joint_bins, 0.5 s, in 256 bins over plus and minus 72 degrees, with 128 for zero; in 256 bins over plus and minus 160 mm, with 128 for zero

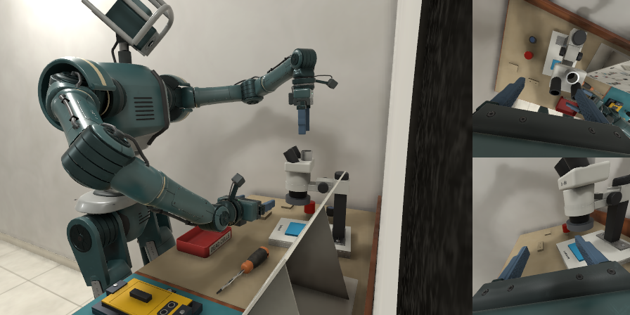R joints 68 37 -116 96 -125 -29 6, 435 18 137, 26 96 -11, 97 -26 2, 90. L joints 94 26 -76 72 87 -105 44, 557 154 340, 3 1 -100, -3 -100 -1, 99. Torso joints 491. Base. Camera 631 -758 418, -31 93 -18, 95 31 -2

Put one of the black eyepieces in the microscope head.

128 129 128 129 129 129 127 209 138 139 125 111 124 128 109 130 128 128 128 128
